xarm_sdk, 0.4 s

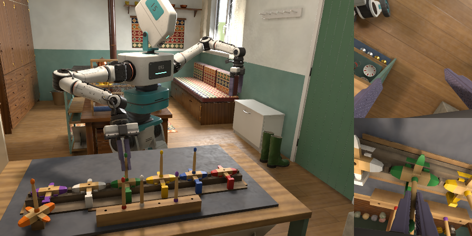R 447 -574 127, 43 -26 -86, 52 85 0, 10. L 440 419 259, 0 0 -100, 0 100 0, 128. Base. Camera 1126 -1214 630, -55 78 -31, 81 58 3
right.set_servo_cartesian([447.4, -574.4, 127.3, -180.0, 30.3, 148.7])
right.set_gripper_position(69)
left.set_servo_cartesian([440.0, 418.7, 258.6, 180.0, 0.0, -179.9])
left.set_gripper_position(850)
base.move(0.0, 0.0, 0.0)

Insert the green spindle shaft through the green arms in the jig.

right.set_servo_cartesian([447.5, -574.6, 127.1, -180.0, 30.4, 148.7])
right.set_gripper_position(255)
left.set_servo_cartesian([439.9, 418.7, 258.6, 180.0, 0.0, -179.9])
